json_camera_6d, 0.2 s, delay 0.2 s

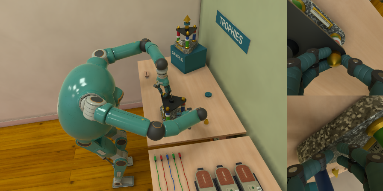R 240 138 1305, -30 15 94, -95 -8 -30, 4, tips 0 -11 146, 12 10 147, -12 10 147. L 133 -11 1317, 12 74 67, -70 -41 58, 14, tips 0 17 145, 12 -14 146, -12 -14 146. Base. Camera 1056, -11 -74 -66
{"right": {"position": [0.240, 0.138, 1.305], "rotation": [-0.030, 0.985, -0.169, -0.952, -0.079, -0.295], "gripper": 0.004, "thumb": [0.000, -0.011, 0.146], "index": [0.012, 0.010, 0.147], "middle": [-0.012, 0.010, 0.147]}, "left": {"position": [0.133, -0.011, 1.317], "rotation": [-0.702, 0.538, -0.467, -0.702, -0.412, 0.581], "gripper": 0.014, "thumb": [0.000, 0.017, 0.145], "index": [0.012, -0.014, 0.146], "middle": [-0.012, -0.014, 0.146]}, "base": [0.000, 0.000, 0.000]}

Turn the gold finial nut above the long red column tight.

{"right": {"position": [0.240, 0.141, 1.307], "rotation": [-0.032, 0.984, -0.174, -0.951, -0.083, -0.296], "gripper": 0.009, "thumb": [0.000, -0.015, 0.147], "index": [0.012, 0.010, 0.147], "middle": [-0.012, 0.010, 0.147]}, "left": {"position": [0.133, -0.011, 1.317], "rotation": [-0.858, 0.415, -0.303, -0.500, -0.540, 0.677], "gripper": 0.000, "thumb": [0.000, 0.003, 0.139], "index": [0.012, -0.003, 0.142], "middle": [-0.012, -0.003, 0.142]}, "base": [0.000, 0.000, 0.000]}
